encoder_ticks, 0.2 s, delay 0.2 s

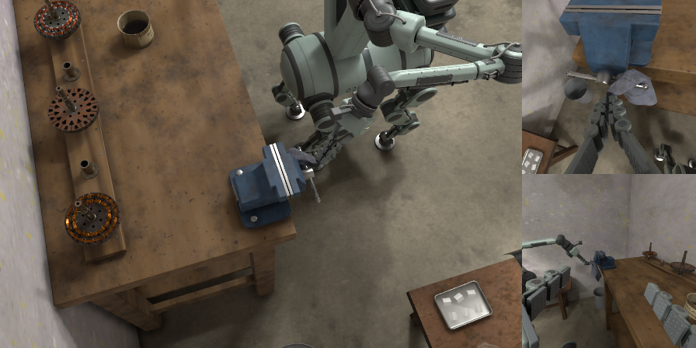R joints 51 33 13 135 -73 82 23, 370 -101 1141, 28 96 -7, 93 -29 -23, 116. L joints 67 132 -50 132 -84 63 35, 355 525 946, 57 25 -78, 41 -91 0, 2. Torso joints 236. Camera 653 1028 2126, -10 -39 -91, -96 29 -2
2626,2424,2197,3583,1212,2976,2306,116,2812,3548,1483,3548,1090,2769,2443,2,236

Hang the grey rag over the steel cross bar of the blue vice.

2626,2425,2197,3583,1212,2976,2306,116,2804,3546,1384,3574,1006,2694,2473,0,236
